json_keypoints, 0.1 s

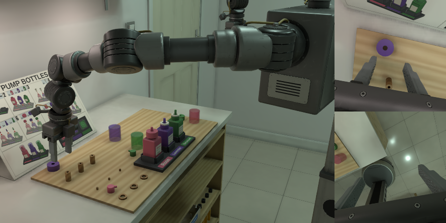R 489 -311 298, 0 0 -100, 0 -100 0, 110. L 613 559 65, 11 1 -99, 21 -98 1, 55. Base. Camera -285 1118 595, 59 -72 -36, -77 -63 0
{"right": {"points": [488.6, -311.0, 418.5, 488.7, -246.0, 298.4, 488.6, -376.0, 298.5]}, "left": {"points": [599.4, 557.6, 184.0, 620.9, 522.8, 65.1, 605.1, 596.0, 64.4]}, "base": [0.0, 0.0, 0.000]}

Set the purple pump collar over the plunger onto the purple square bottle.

{"right": {"points": [488.6, -311.5, 418.3, 488.6, -246.4, 298.3, 488.5, -376.4, 298.3]}, "left": {"points": [616.2, 570.8, 174.3, 646.3, 543.1, 55.5, 616.5, 611.7, 55.5]}}
